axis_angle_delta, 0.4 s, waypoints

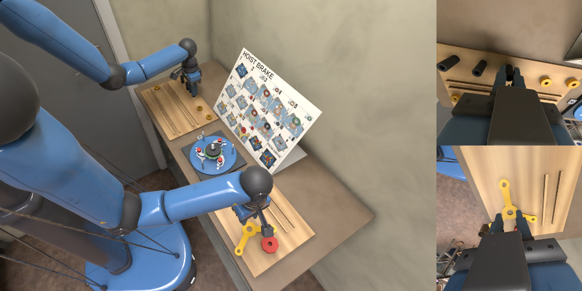R 411 -345 80, 0 0 -100, 100 -1 0, 30. L 549 297 39, 0 0 -100, 0 -100 0, 17. Base. Camera 210 -524 790, 30 52 -80, 86 -51 -1

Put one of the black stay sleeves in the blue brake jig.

right position: 0.0 0.0 0.0
left position: -0.3 -0.9 6.7; rotation: 0.18 -0.91 0.37 0.1; gripper: 1.1
